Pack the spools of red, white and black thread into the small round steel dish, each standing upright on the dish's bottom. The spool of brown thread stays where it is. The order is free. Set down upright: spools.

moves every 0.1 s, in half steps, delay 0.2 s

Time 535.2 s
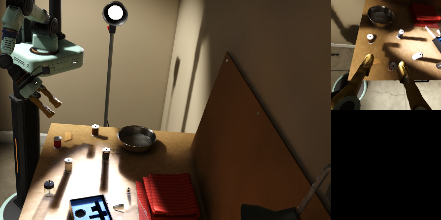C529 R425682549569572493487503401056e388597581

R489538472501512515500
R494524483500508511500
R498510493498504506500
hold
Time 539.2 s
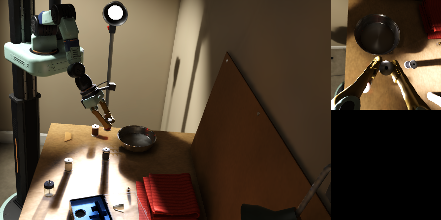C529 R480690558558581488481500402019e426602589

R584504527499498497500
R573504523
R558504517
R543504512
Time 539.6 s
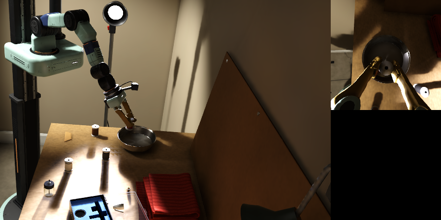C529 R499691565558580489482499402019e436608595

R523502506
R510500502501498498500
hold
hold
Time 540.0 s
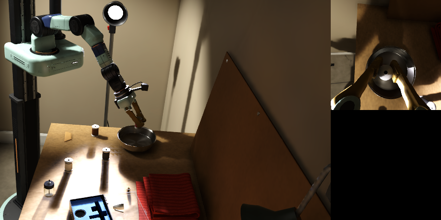C529 R505691567559580489482500402015e438611596

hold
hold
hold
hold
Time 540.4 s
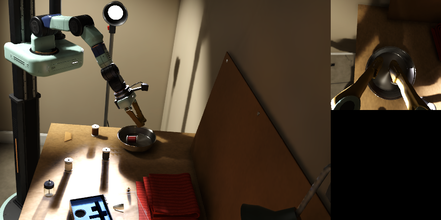C529 R505691567559580489483500402015e438612596

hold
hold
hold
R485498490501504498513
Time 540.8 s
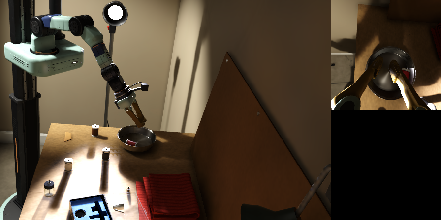C529 R505691567559580489483500402015e438612596

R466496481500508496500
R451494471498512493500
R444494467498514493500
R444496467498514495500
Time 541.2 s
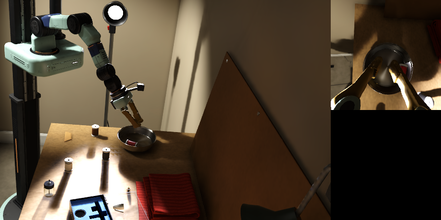C529 R499691563561578486477500403028e435608594

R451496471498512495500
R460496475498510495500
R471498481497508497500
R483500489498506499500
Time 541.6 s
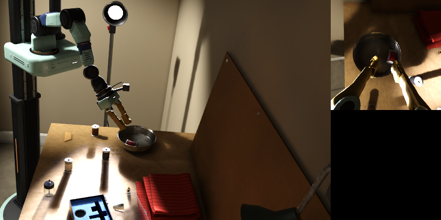C529 R488690557563575479468500405028e430604591

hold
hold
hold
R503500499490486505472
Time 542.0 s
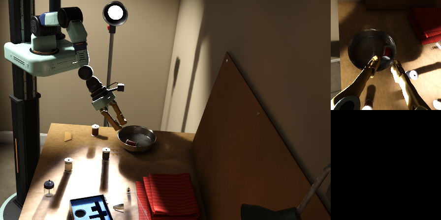C529 R486690555563574477466500406028e429604590

R505502498479472511500
R508502496469460514500
R508502495461452518500
R509504493456444520500
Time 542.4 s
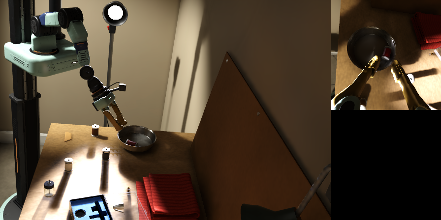C529 R487690555562575478484484402028e429605590

R511504493454440521500
R511504493452438521500
R511502493454438521500
R509502493454438521500
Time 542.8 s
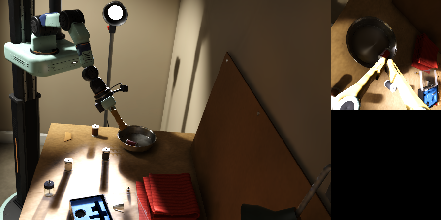C529 R489691553560577479531453417000e431607590

R509502493454438521500
R511504493454436519500
R511504493456436520500
R512504492456436520500
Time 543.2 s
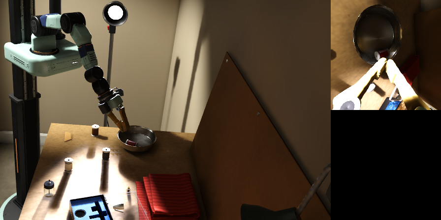C529 R491692552558579480570439462000e432609590

R511504493456436520500
R511506493456436520500
R511506493457436518500
R511506493457434518500
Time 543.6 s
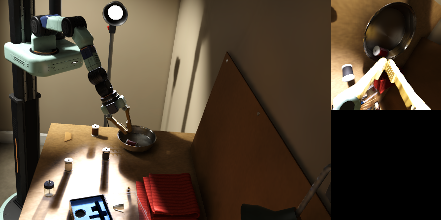C529 R494693551555581481583448521000e433613590

R511508493457434518500
R509510493459438519500
R509508493464442517500
R508506495469448514500
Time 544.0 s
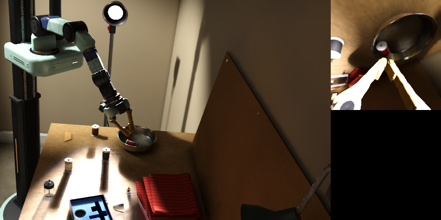C529 R496694549553583481565474572000e434617589

R508506496472456511500
R506506496479466509500
R503504497485476507500
R503502499492488504500
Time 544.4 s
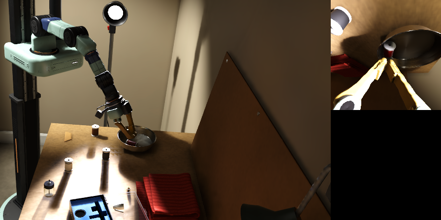C529 R498696548552584482538496593000e435622589

hold
R500500500
R500500500500500500500
R500500500
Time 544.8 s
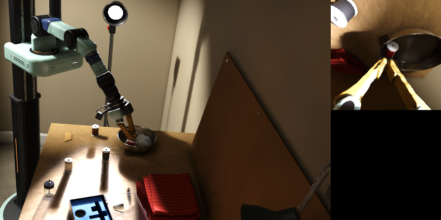C529 R498696548551584482533500595000e435623589

hold
R500504500
R500510500
R498510499
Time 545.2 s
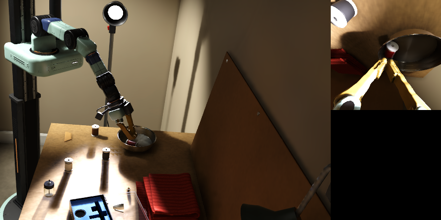C529 R498697548551584482532500595000e435623589

R500508500
R500506500
R500506500
R500506500
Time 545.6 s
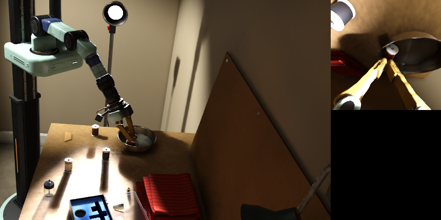C529 R498699548551584482532500595000e435625589

R500506500
R500504500
R498504499
hold
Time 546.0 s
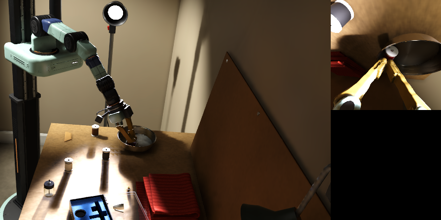C529 R498700548551584482532500595000e435626589

R500504500
R500504500
R500504500
hold
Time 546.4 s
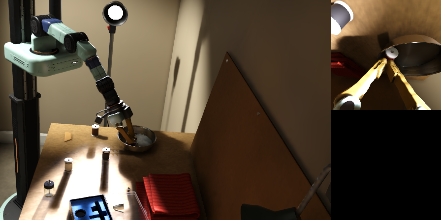C529 R498701548551584482532500595000e435626589

R500502500
hold
hold
hold
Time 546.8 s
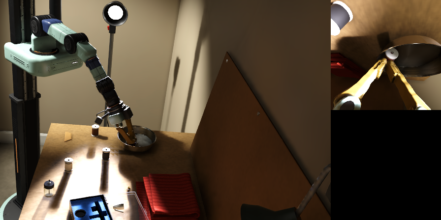C529 R498701548551584482532500595000e435627589

R500500500
R500502500
R499504502
hold
R501504503
R502506501
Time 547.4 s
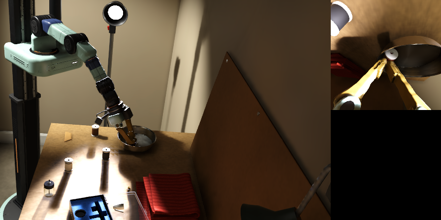C529 R498701548551584482533500595000e435627589

R501500498
hold
R501500498
hold
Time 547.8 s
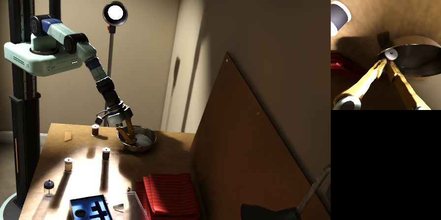C529 R498701548551584482532500595000e435627589

hold
hold
hold
R499502502
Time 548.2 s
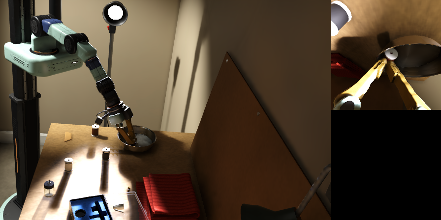C529 R498701548551584482532500595000e435627589

R500502504
R503502510
R505502515
R505502515
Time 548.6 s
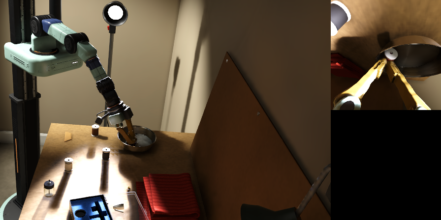C529 R498701549551584482532500595000e436626590

R505502517
R505500517
R505502515
R505502510
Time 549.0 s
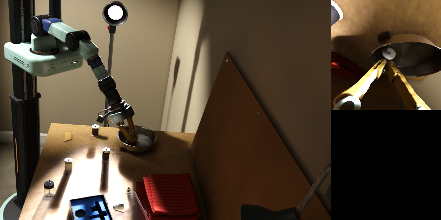C529 R499701553551584482533500595000e437624591

R504502508
hold
R502500501501500498529
R500494500
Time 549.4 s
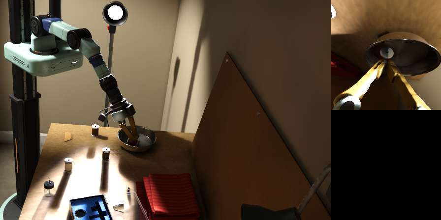C529 R500701555551584482533500595000e437623592

R501488498500500500500
R498488493
R496492488
R495496490
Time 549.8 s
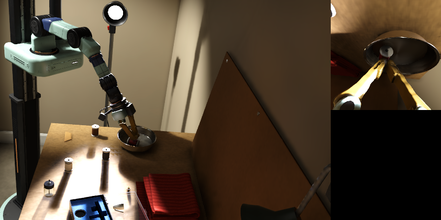C529 R500700554552584482532500595001e437621592

R498500493
hold
hold
hold
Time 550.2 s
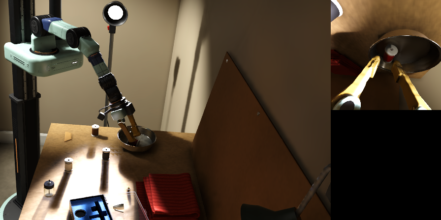C529 R500699553552584482533500595029e437622591

R498508506
R495518509
R495524507
R499526504
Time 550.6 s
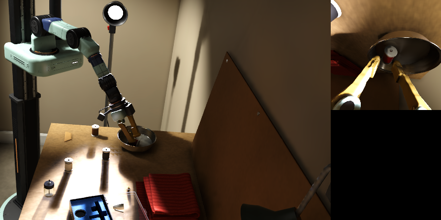C529 R499701554552584482532500595029e437623591

R499524502
R500516500
R500508500
hold
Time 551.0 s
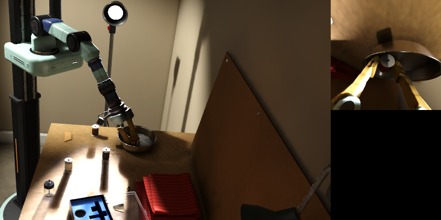C529 R499706554552584482533500595029e437626591

hold
R500500500500500500485
hold
hold
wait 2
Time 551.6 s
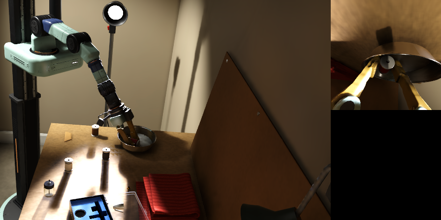C529 R499706554552584482533500595024e437627591

hold
hold
hold
R500500500500500500494
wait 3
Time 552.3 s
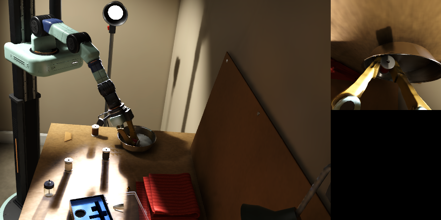C529 R499706554552584482533500595016e437627591

R498490499503502499500
R498470499505506498500
R499448502511518493500
R500432504519532490500
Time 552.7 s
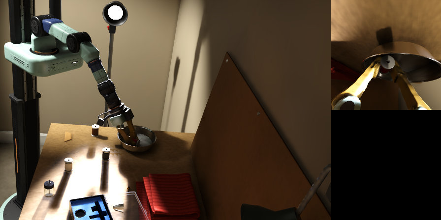C529 R499705554552584482534499594015e437624591

R504440508528544483500
R507468511539558476500
R508488512546566472500
R508496512551566472500
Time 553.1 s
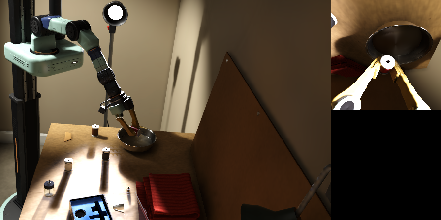C529 R499692555556581481557479580015e436613593

R506498513552564470500
R506498513553564471500
R506498513555562471500
R508498514555560471500
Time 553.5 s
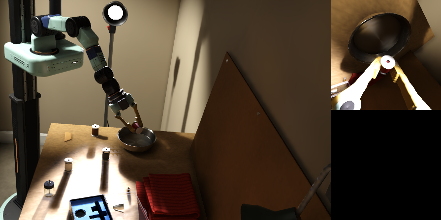C529 R501691558563575482577443530015e436612593

R506498513557560472500
R506498513559558473500
R508496514562556472500
R507498515562554472500
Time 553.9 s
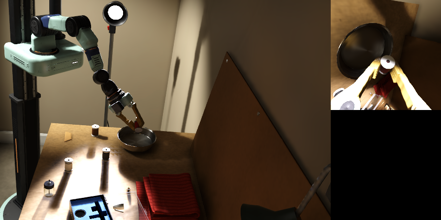C529 R502691561570569482562429467015e436612593

R505498515564552472500
R506498513565550473500
R506500513565548475500
R507506511562544476500
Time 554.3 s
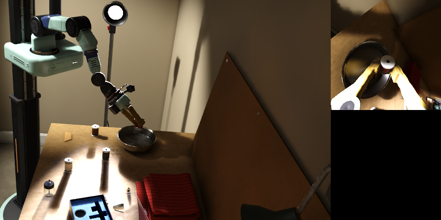C529 R504690564577562484525448418015e436613593

R505520510554538480500
R502540505542528484500
R501546503528518489500
R500540500517512494500
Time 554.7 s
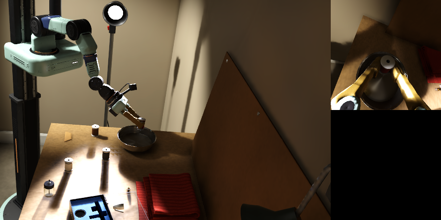C529 R505694566581556485490488401015e437619592

R498526499
R498512499503502499500
hold
hold
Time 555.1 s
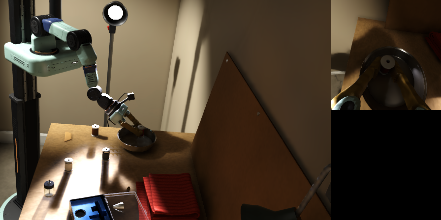C529 R505701566583554485483500402015e437625591

hold
R500502500
R500506500
R500508500
R500506500
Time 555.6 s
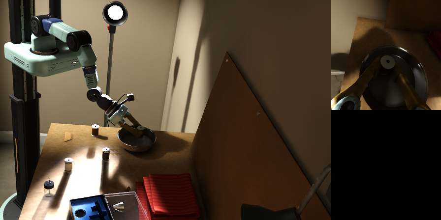C529 R505702566583554485482500402015e437626591

R500506500
hold
R498504499
R498504499
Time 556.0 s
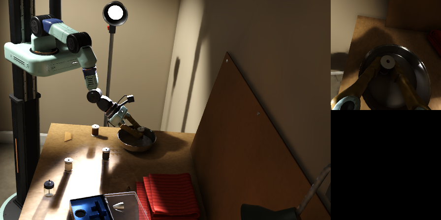C529 R505703567583554485483500402015e437627591

R500504500
R500506500
R500500500
hold
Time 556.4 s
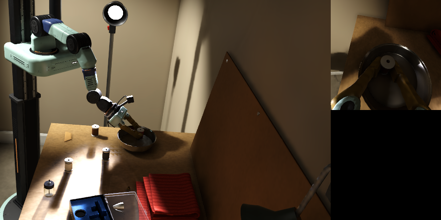C529 R505704566583554485483500402015e437628591

hold
hold
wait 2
R500500500500500500514
hold
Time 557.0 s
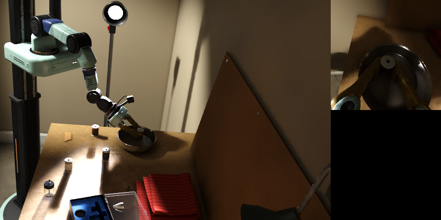C529 R505704567583554485482500402015e437627591

hold
hold
hold
hold
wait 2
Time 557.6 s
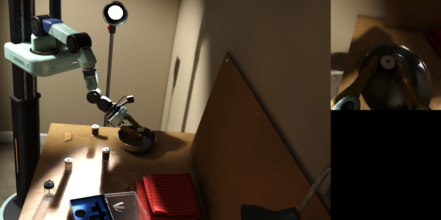C529 R505704567583554485482500402029e437627591

R500486500
R500470500
R500458500
R496452499499502502526
R484452486500502504500
